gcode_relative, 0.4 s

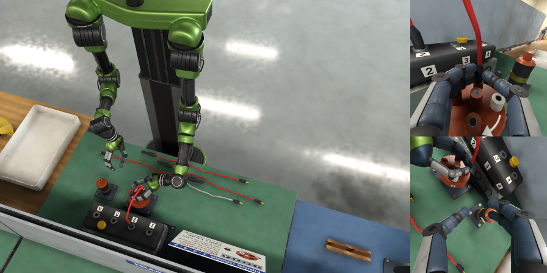R 429 -44 209, 62 18 -76, 73 -49 48, 33, tips 0 -26 145, 12 24 147, -12 24 146. L 517 69 128, 76 -64 -13, -64 -76 -3, 8, tips 0 14 144, 12 -12 146, -12 -11 145. Base. Camera 1087 631 1852, -50 -16 -85, -31 95 0

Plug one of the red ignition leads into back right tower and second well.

T1 G91 G1 X-0.4 Y0.1 Z0.2 A0.0 B0.0 C0.0 S33.8
T1 M100 (index) 0.0 1.7 0.1
T1 M100 (middle) 0.0 1.5 0.0
T2 G91 G1 X-0.4 Y0.1 Z0.2 A0.0 B0.0 C0.0 S19.7
T2 M100 (thumb) 0.0 31.3 12.9
T2 M100 (index) 0.0 -28.2 10.0
T2 M100 (middle) 0.0 -27.3 10.0
